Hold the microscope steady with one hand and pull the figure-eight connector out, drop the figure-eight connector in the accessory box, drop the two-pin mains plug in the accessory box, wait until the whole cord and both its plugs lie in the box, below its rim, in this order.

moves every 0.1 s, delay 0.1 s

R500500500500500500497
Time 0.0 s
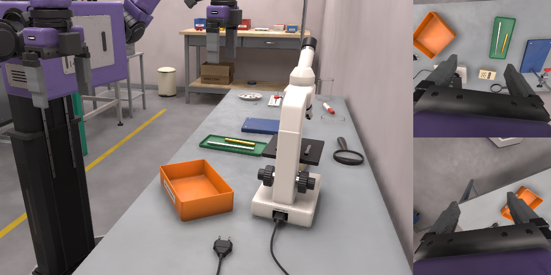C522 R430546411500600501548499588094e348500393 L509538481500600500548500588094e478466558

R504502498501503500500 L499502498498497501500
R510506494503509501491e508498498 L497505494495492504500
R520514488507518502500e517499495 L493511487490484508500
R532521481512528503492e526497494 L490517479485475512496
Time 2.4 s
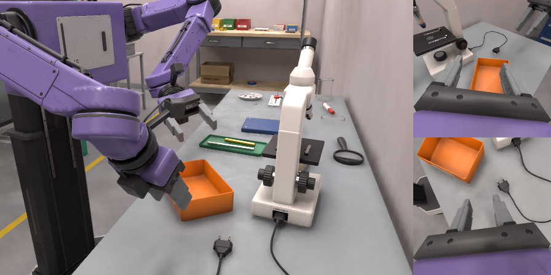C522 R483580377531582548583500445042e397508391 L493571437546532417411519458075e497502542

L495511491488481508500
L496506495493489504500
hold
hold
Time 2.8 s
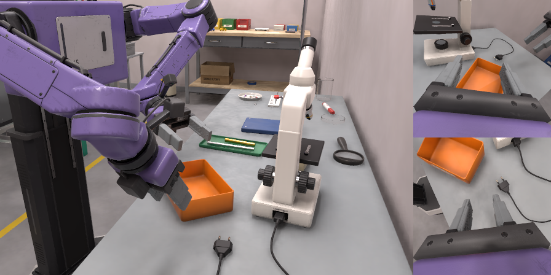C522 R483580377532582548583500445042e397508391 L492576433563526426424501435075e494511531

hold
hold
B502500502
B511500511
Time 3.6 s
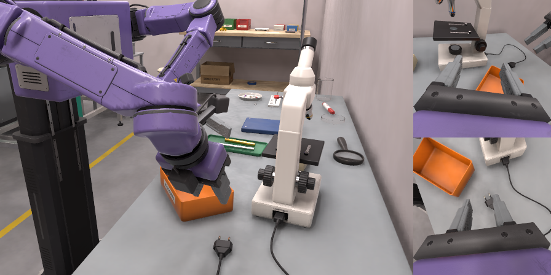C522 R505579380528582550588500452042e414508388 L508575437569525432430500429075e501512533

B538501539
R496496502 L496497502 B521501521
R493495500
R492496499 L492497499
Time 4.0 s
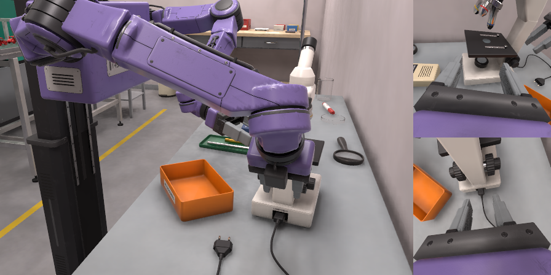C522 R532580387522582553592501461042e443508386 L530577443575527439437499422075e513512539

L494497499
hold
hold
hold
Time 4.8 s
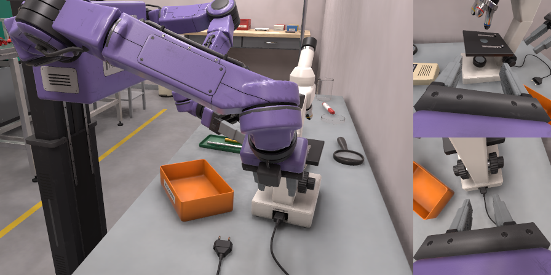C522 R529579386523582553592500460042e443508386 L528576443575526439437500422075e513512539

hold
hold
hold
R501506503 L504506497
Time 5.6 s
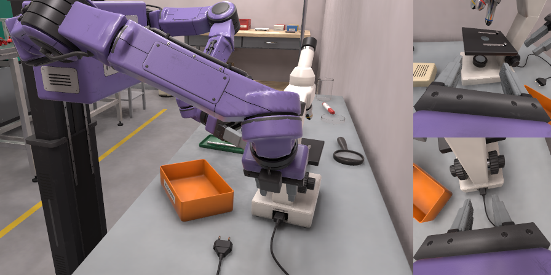C522 R531584388523582553592500460039e444509386 L531580440575526439437500422075e512515538

R507541517 L528529478
R505536514 L527523479
R504531511 L526518479
R503525509 L524513481
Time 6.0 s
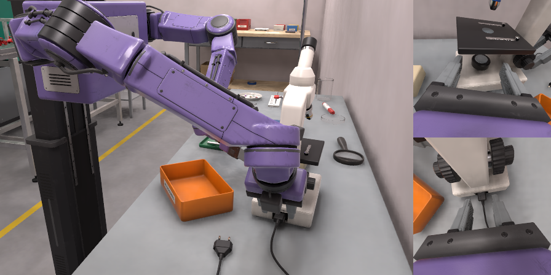C522 R533597393523582552592500460039e448514388 L540589433575526439437500423075e511525534

R502521507 L522509482
R502516505 L519507485
R501512504 L516505487
R501508503 L513504490
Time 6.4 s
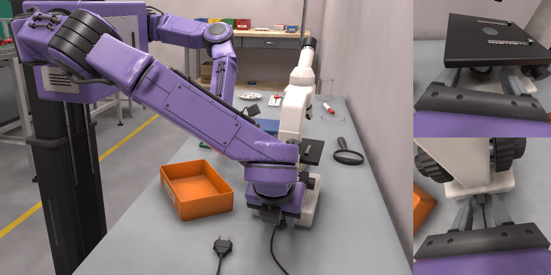C522 R534604396523582552591500460039e450518389 L547592427575526439436500423075e509530530

L509502493
R500503501
hold
L501500500
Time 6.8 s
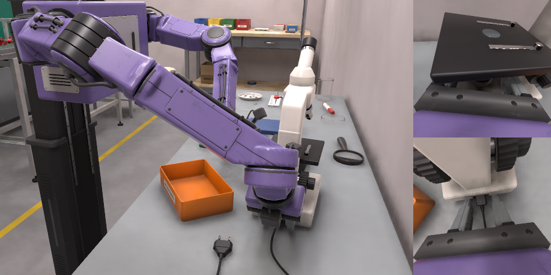C522 R534605396523582552592500460039e451520390 L549593425574526438436500423075e507532529

R500500500 L500500500500500500460
L500500500500500500460
L500500500500500500460
L500500500500500500490
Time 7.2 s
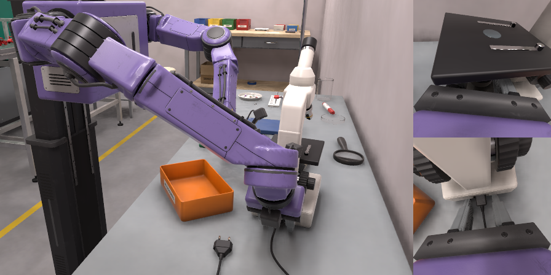C522 R534605396523582552592500460039e451520390 L550593425575526439436500423046e507533529

L500500500500501500490
L500500500500501500490
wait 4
R500500500500500500461
hold
hold
hold
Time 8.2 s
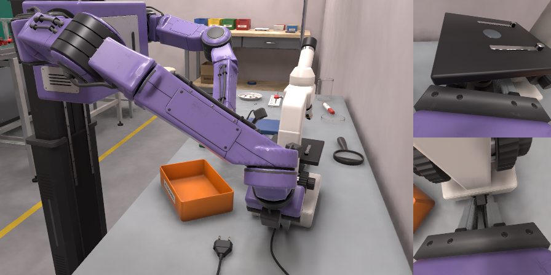C522 R534605396523582552592500460019e451520390 L550593425575526439436500423046e507533529

R500500499
R499500497
R498500494
R497500491
R496500488
R495499486
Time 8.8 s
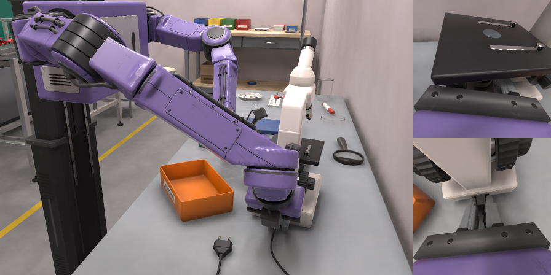C522 R534605396523582553592500460019e451520390 L550593425575526439436500423046e507533528

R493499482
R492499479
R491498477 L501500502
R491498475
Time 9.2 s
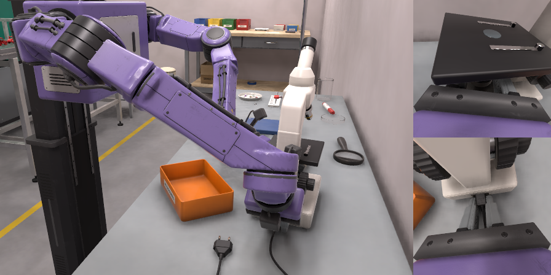C522 R533605395523581554592500461019e451521390 L549593424574526438436500423046e507533528

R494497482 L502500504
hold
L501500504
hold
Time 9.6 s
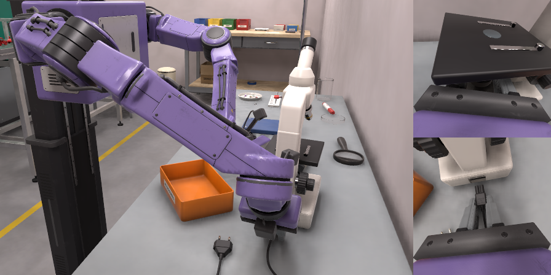C522 R530605388523582552591500459019e449521388 L549593424574526438436500423046e507533528

R500500501
hold
hold
hold
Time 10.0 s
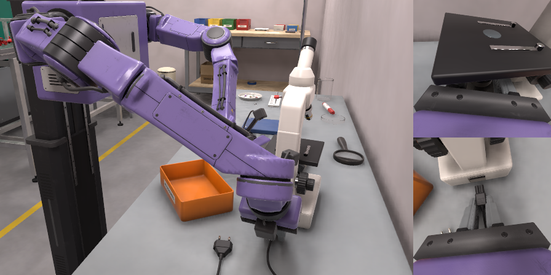C522 R530605388523582552591500460019e449521388 L549593424574526438436500423046e507533528

R500499501
L501500503
hold
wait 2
R499490500
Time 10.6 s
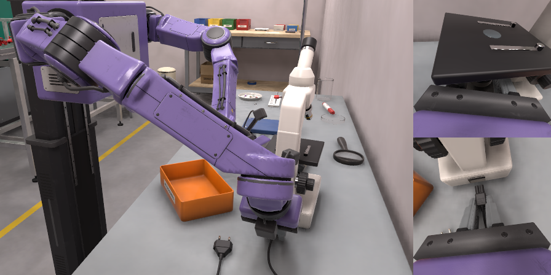C522 R530605388523582552592500460019e449521388 L549593424574526438436500423046e507533528

R498480499498500501500e491486495 L502500504500499500529
R496463499496498501500
R492452503494496502500 L500500503
R482452513493488502500 L495498504
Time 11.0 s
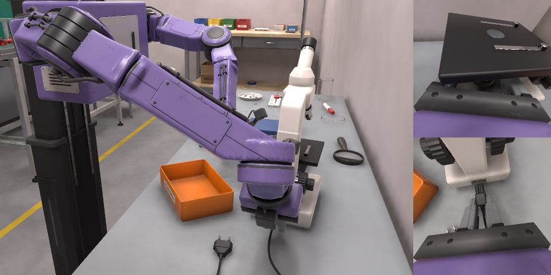C522 R530598388522583551592499460019e448517387 L550593425574526438436500423075e507533529

R471461527492480501500 L489497507
R462475539492473501500 L482495514
R458487548492469500500e481474496 L476493519
R455494551492467501500e484480497 L468488525
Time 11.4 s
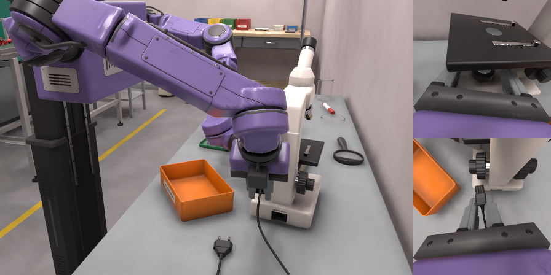C522 R522587396512588546598498480019e441505385 L546592427574526438436500423075e508531530

R455498552493466501500e487482499 L464482530
R455499552493466500500e491482502 L463475537501500501500
R455500551493466500500e495483504 L467470544503500503500
R457506549493468500500 L480468552505501505500
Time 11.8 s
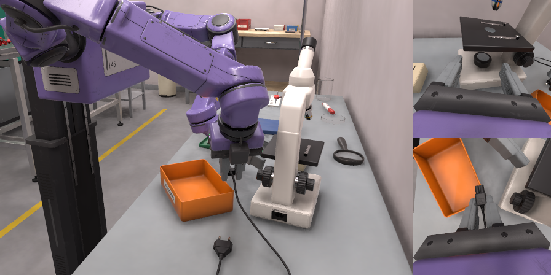C522 R508586412496591540599498515019e436498385 L536587437574526438436500423075e512524535

R462513544494471500500 L493468558507501507500
R472525532496479501500 L505470562508501509500e506455565
R483534520498487500500 L511471562509502511500e500458572
R491538510 L514472563509502511500
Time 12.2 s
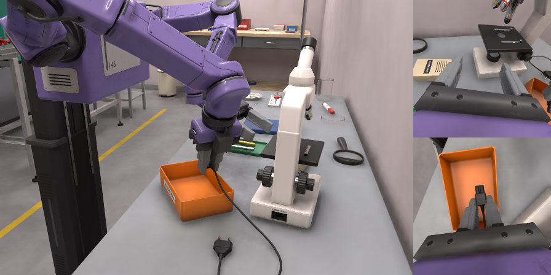C522 R498589424486594532591499542019e437495387 L533578453572534439435501424075e515510551

R496537505 L514472562509502512500
R498530502 L513473560509502511500
R499521501 L512475555508501510500
R500512501 L510480544507501508500
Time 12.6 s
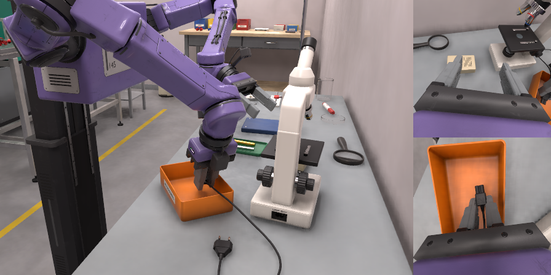C522 R496601427484594531589500546019e442499388 L538570472566549442433501425075e513499575

L507485531505501506500
L504491518
hold
hold
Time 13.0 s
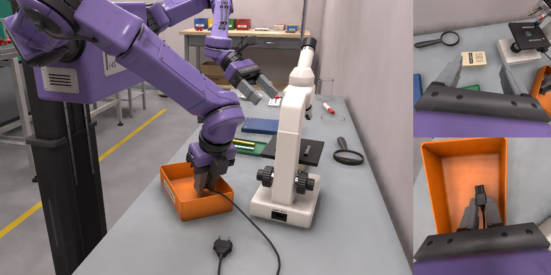C522 R496604427484594531589500546019e443500388 L541564484561557445432501426075e508494588

L501500501500500501500
hold
hold
hold
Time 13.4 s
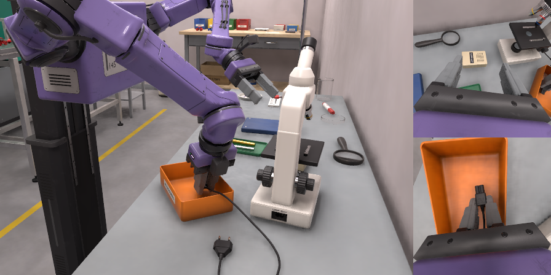C522 R496604427484594531589500546019e443500388 L541564484560558445432500426075e507493589

hold
hold
R500500499
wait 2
R500501499500500500515
R500501500500500500509
hold
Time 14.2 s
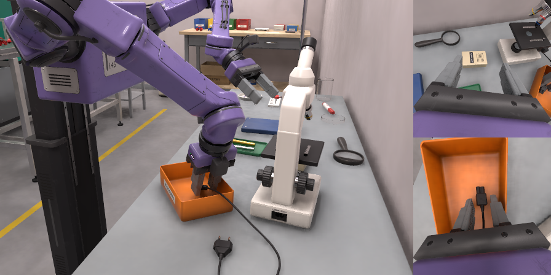C522 R496604427484594531589500546034e443500388 L541564484560558445432500426075e507493589

hold
R500495500e497500498
R500487499e495496498
R501475498499500500500e490489498
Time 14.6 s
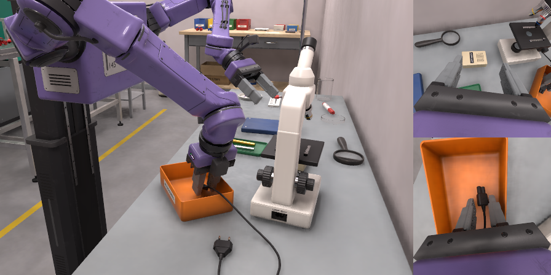C522 R496604427484594531589500546028e443500388 L541564484560558445432500426075e507493589

R501461497497500499503e486480499
R502454493493495496515
R502453487486486491500
R503463480484473488506
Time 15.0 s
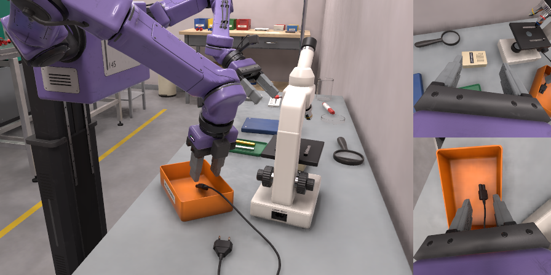C522 R497592426486595527588499548043e439495387 L541564484560558445432500426075e507493589

R505477472487460488500e487489499
R506490466492451491504e490505493
R508498462495445494500e491516488
R508503460497442496504e492520487
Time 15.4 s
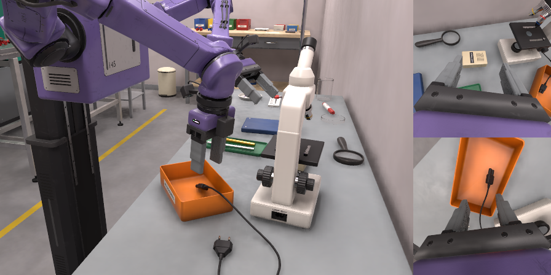C522 R498584417491599509560498580053e434490387 L541564485560558445432500426075e507493589

R507504459497441497500e492521487
R507505459498440497500e490521487
R507505460499440497500e488521487
R508505460500440497500e488522488
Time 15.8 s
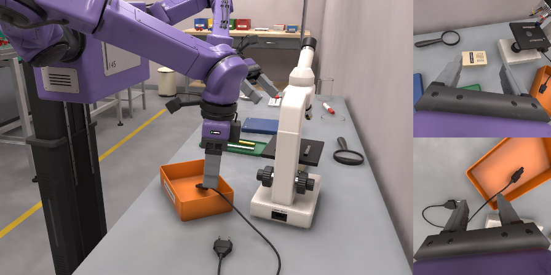C522 R500586404492600501501500600057e431496383 L541564484560558445432500426075e507493589

R508505460501440497500e488521489
R508505461502440497500e488521490
R508504461502440497500e489520491
R507504463502441497500e490520492
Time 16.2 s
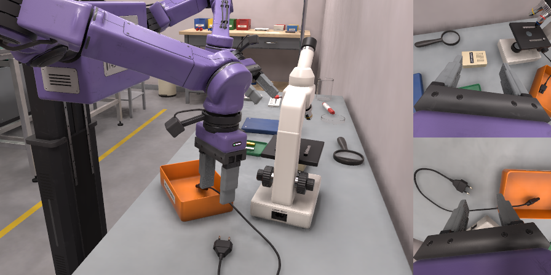C522 R502587393496600498447499585057e427503380 L541564484560558445432500426075e507493589

R507504464502444497500
R506504469502452498500
R505503476501463498500
R503502485500476499500
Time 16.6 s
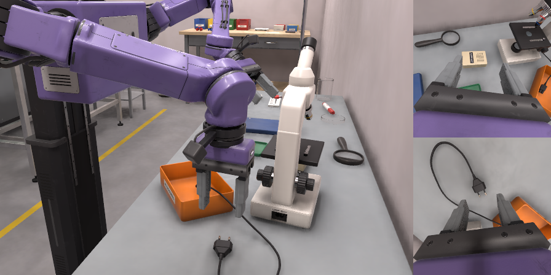C522 R504589381499600500406500533057e425509378 L541564484560558445432500426075e507493589

R501501493500487499500
hold
hold
hold
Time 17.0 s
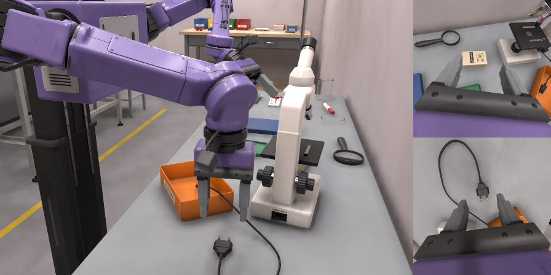C522 R505589378500600500402500518057e424510377 L541564484560558445432500426075e507493589

hold
R500510500500499500500
R500521501
R500536501
R501545502500499501500
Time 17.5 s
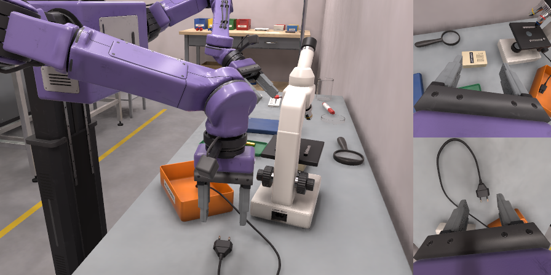C522 R505593378500600500402500517057e425510377 L541564484560558445432500426075e507493589

R500542502
R500533501500499500500e508514501
R500522501
R500513500
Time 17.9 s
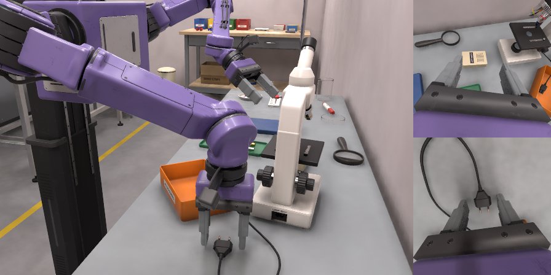C522 R505605379499600500401499516057e429514378 L541564484560558445432500426075e507493589

R500507500
hold
R500501500
R500500500500500500460
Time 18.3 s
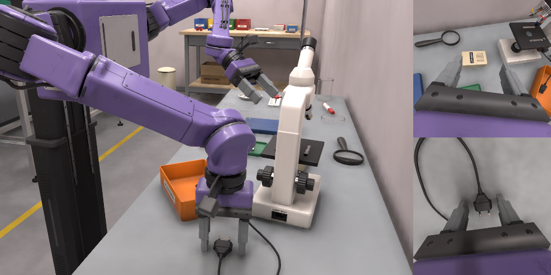C522 R505607379500600500401500516057e429516378 L541564484560558445432500426075e507493589

R500500500500500500460
R500500500500500500464
hold
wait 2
R499490502
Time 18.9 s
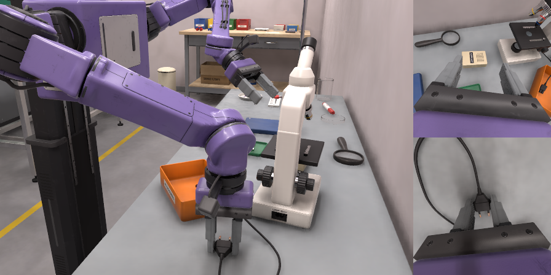C522 R505608379500600500401500516033e429516378 L541564484560558445432500426075e507493589

R498479504
R495463510500499500500
R492452518500497500500
R487454533500491500500
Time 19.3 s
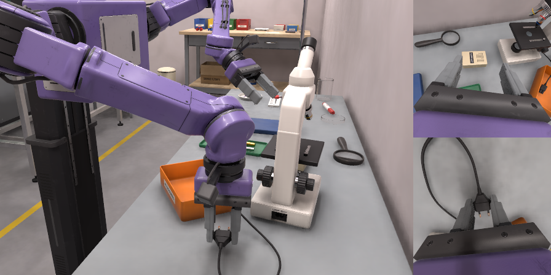C522 R504601380500600500401500516033e427514378 L541564484560558445432500426075e507493589

R482463546500486501500
R477477557500482501500e486493498
R475486562500480501500e491495499
R474492565500479501500e495499499
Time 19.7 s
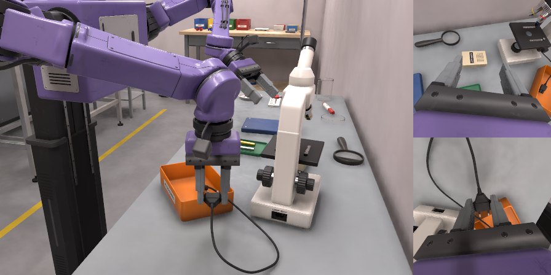C522 R499590394500600500400500502033e422509377 L541564484560558445432500426075e507493589

R474493566500478501500e501495501
R474497565500478501500e506495502
R475501562501479500500
R480514551501483500500
